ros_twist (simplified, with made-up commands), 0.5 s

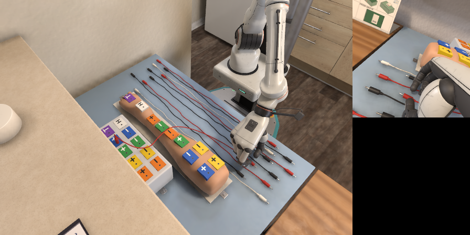R 520 403 20, 2 25 -97, 100 -6 0, 8, tips 24 46 154, 25 88 156, 9 62 105, -14 57 94, -31 56 84. Base. Camera 1013 553 860, -39 -48 -79, -74 67 -3

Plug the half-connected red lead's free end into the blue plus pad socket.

twist: {linear: {x: 0.024, y: -0.001, z: -0.033}, angular: {x: 0.00, y: 0.00, z: 0.00}}
gripper: {position: 0.008}
thumb: {thumb_x: 0.000, thumb_y: 0.000, thumb_z: 0.000}
index: {index_x: 0.000, index_y: 0.000, index_z: 0.000}
middle: {middle_x: 0.000, middle_y: 0.000, middle_z: 0.000}
ring: {ring_x: 0.000, ring_y: 0.000, ring_z: 0.000}
little: {little_x: 0.000, little_y: 0.000, little_z: 0.000}
cmd_vel: {linear: {x: 0.000, y: 0.000}, angular: {z: 0.000}}
